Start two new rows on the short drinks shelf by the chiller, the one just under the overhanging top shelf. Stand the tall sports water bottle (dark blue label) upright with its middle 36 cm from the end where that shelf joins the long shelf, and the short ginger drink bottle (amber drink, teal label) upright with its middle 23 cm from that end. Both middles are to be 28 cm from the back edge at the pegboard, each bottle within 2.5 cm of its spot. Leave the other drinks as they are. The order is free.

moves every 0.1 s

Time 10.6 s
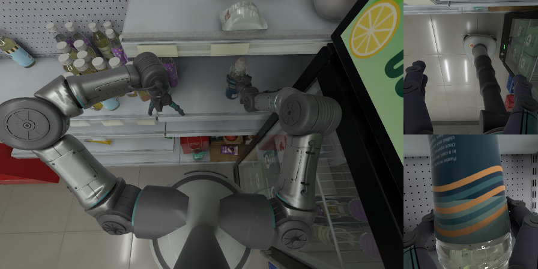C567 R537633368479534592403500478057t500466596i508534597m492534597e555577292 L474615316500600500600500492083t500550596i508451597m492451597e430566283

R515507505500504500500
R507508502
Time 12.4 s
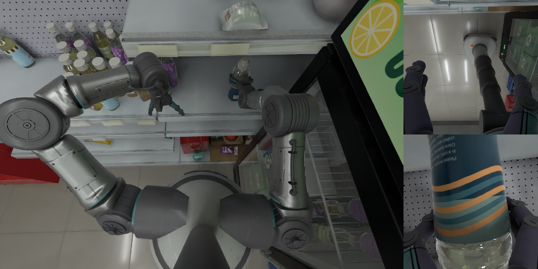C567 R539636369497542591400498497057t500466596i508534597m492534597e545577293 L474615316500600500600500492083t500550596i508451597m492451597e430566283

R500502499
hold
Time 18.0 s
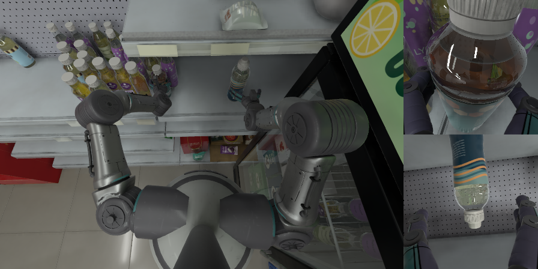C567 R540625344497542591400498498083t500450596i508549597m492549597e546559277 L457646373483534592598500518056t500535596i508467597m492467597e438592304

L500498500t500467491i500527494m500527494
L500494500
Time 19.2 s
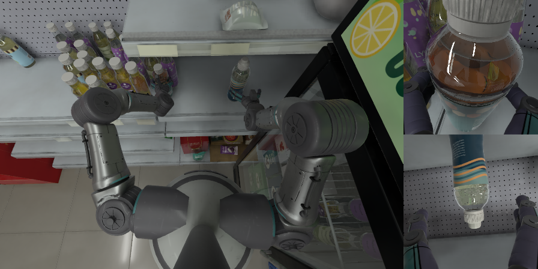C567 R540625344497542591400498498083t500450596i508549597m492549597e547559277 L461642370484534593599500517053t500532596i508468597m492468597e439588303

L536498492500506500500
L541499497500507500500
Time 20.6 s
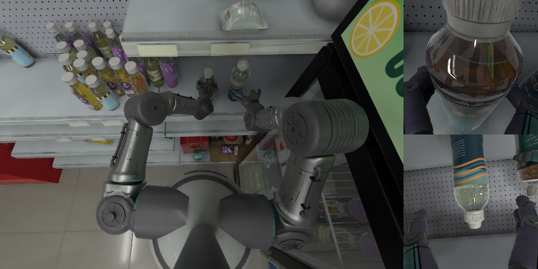C567 R540625344497542591400498498083t500450596i508549597m492549597e546559277 L507646369513534593599500486053t500532596i508468597m492468597e465595306

L500499499500501500500
hold
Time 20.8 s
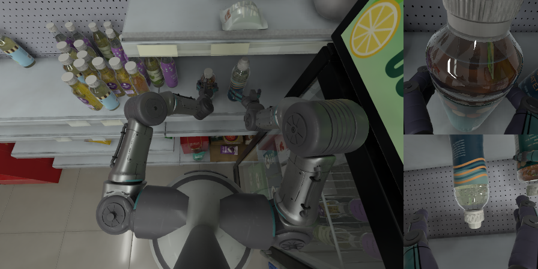C567 R540625344497542591400498498083t500450596i508549597m492549597e546559277 L507646369514535593599500485053t500532596i508468597m492468597e465595306

hold
L500500500t500476496i500521497m500521497
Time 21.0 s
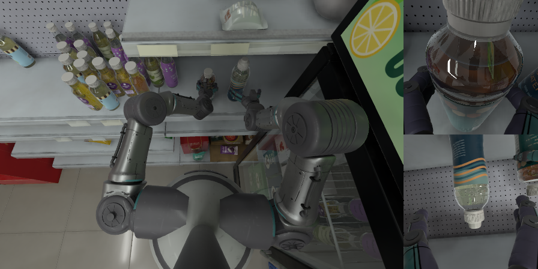C567 R540625344497542591400498498083t500450596i508549597m492549597e546559277 L507646369514535593599500485053t500532596i508468597m492468597e465595306

L500501500t500492500i500507500m500507500
L500500499t500501500i500499500m500499500
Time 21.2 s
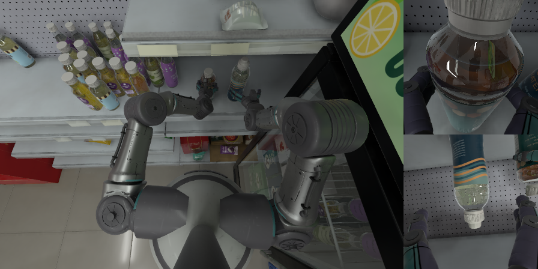C567 R540625344497542591400498498083t500450596i508549597m492549597e546559278 L507646369514534593599500485054t500533596i508468597m492468597e465596307

hold
Lt500499500i500499500
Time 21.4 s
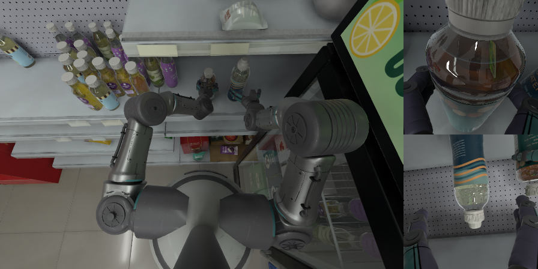C567 R540625344497542591400498498083t500450596i508549597m492549597e546559278 L507646369514534593599500485058t500536596i508466597m492466597e465596307

Lt500499500m500499500
L499499499t500501500i500498500m500498500
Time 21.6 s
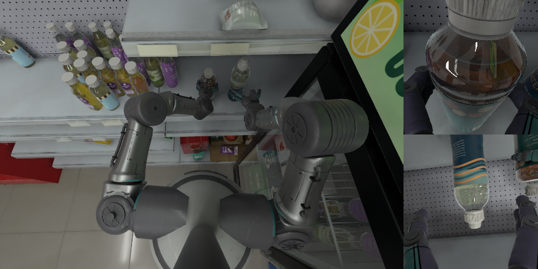C567 R540625344497542591400498498083t500450596i508549597m492549597e546559278 L507646369514534593599500485059t500536596i508466597m492466597e465596307

Lt500505500i500494500m500494500
Lt500509500i500490500m500491500
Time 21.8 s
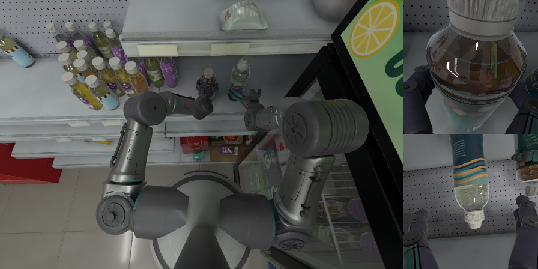C567 R540625344497542591400498498083t500450596i508549597m492549597e546559278 L507646369514535593599500485063t500538596i508464597m492464597e465595307

L500499498t500511500i500489500m500489500
L499497494t500510500i500490500m500490500
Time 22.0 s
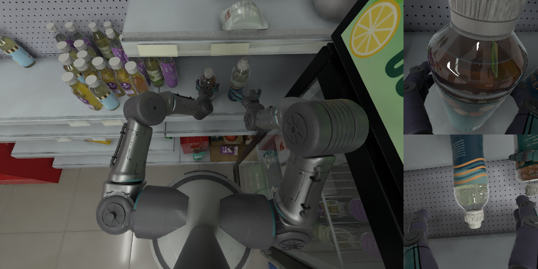C567 R540625344497542591400498498083t500450596i508549597m492549597e547559278 L507646369514534593599500485077t500545596i508456597m492457597e465595307

L498495488
L497492479t500502500
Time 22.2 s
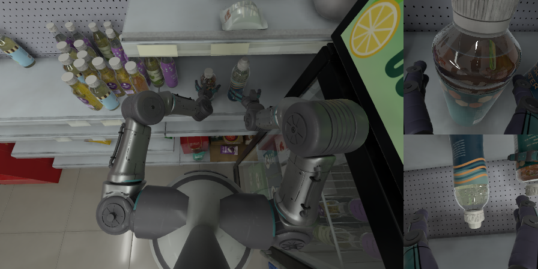C567 R540625344497542591400498498083t500450596i508549597m492549597e546559277 L507645366514535593599500485083t500550596i508451597m492451597e464593306

L496489472
L495488469
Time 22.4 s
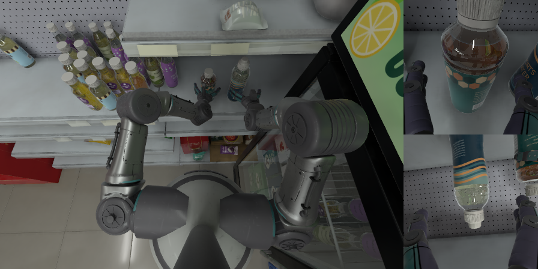C567 R540625344497542591400498498083t500450596i508549597m492549597e547559278 L506642360514534593599500485083t500550596i508450597m492450597e462590305

L495489470
L497491477
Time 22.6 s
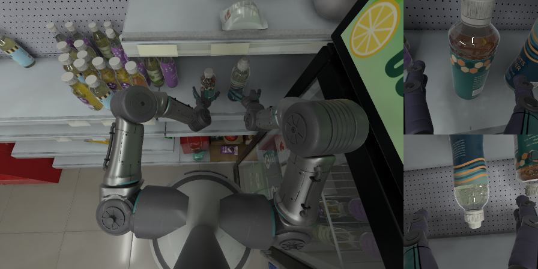C567 R540625344497542591400498498083t500450596i508549597m492549597e547559278 L505640353514534593599500485083t500550596i508450597m492451597e460586304

L498494485
L499497492
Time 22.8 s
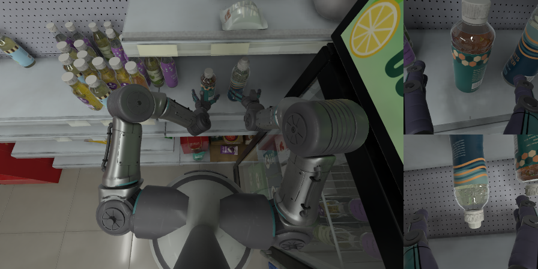C567 R540625344497542591400498498083t500450596i508549597m492549597e547559278 L504639350514534593599500485083t500550596i508450597m492451597e460584304

hold
L500500500
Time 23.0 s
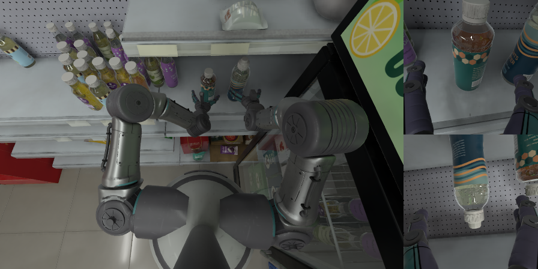C567 R540625344497542591400498498083t500450596i508549597m492549597e547559278 L504638349514535593599500485083t500550596i508450597m492451597e460584303

hold
hold
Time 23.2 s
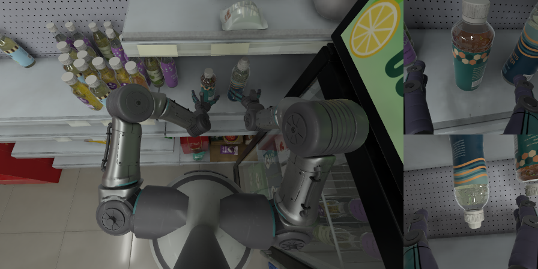C567 R540625344497542591400498498083t500450596i508549597m492549597e547559278 L504639349514535593599500485083t500550596i508450597m492451597e460584304

hold
hold
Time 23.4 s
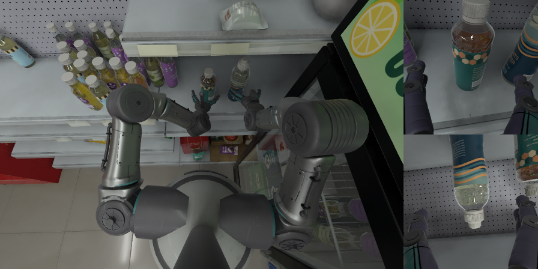C567 R540625344497542591400498498083t500450596i508549597m492549597e546559278 L504639349514535593599500485083t500550596i508450597m492451597e460584304

hold
hold
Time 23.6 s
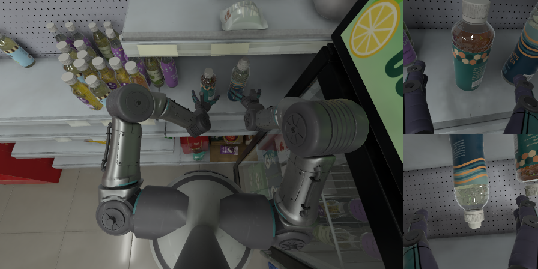C567 R540625344497542591400498498083t500450596i508549597m492549597e547559278 L504639349514535593599500485083t500550596i508450597m492451597e460584304

done
